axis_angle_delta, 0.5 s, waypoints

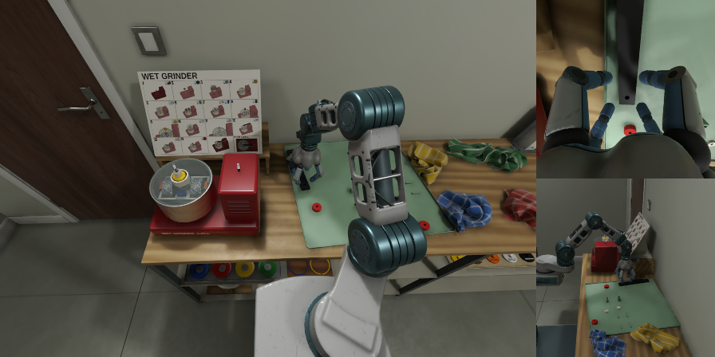R 602 16 53, 0 1 -100, -52 -85 -1, 65, tips 0 -42 158, 43 0 158, 0 42 158, -43 0 157. Base. Camera 15 163 775, 62 0 -79, -1 -100 0

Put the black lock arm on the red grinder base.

position: 0.5 -0.4 -3.0; rotation: -0.32 0.03 -0.95 1.6; thumb: 0.0 0.0 0.0; index: 0.0 0.0 0.0; middle: 0.0 0.0 0.0; ring: 0.0 0.0 0.0
base: 0.0 0.0 0.0
